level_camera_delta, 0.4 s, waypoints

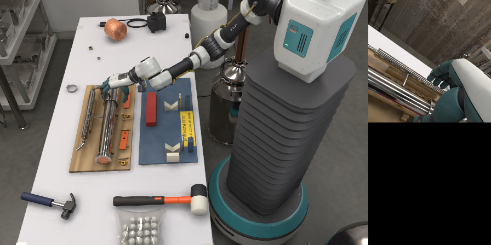R -293 998 1001, -31 95 0, -95 -31 -2, 66, tips 15 7 125, 21 88 125, 4 87 125, -12 88 122, -28 90 109. Base. Camera 1870, 0 76 66, 100 0 0

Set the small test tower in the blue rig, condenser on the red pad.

R470589498500501500501t500500500i500500499m500500500r500500500l500500500 B500500500
